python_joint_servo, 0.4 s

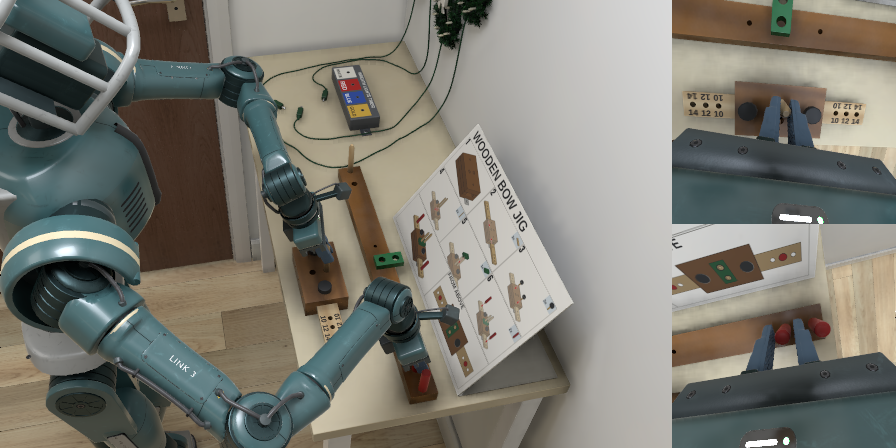R joints 61 44 -72 88 -125 72 44, 567 -244 64, 35 -1 -94, 0 -100 1, 25. L joints 71 18 -88 104 -130 87 78, 450 -3 97, 37 -4 -93, -14 -99 -1, 11. Torso joints 501. Base. Camera 245 -873 1185, 16 65 -75, 98 -21 3
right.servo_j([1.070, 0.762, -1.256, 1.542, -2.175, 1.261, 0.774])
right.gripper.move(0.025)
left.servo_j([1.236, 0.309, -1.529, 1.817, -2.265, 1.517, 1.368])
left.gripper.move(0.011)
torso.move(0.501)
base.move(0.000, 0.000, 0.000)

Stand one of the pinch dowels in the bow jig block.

right.servo_j([1.071, 0.758, -1.256, 1.532, -2.172, 1.260, 0.768])
left.servo_j([1.214, 0.307, -1.545, 1.791, -2.274, 1.489, 1.358])
left.gripper.move(0.000)
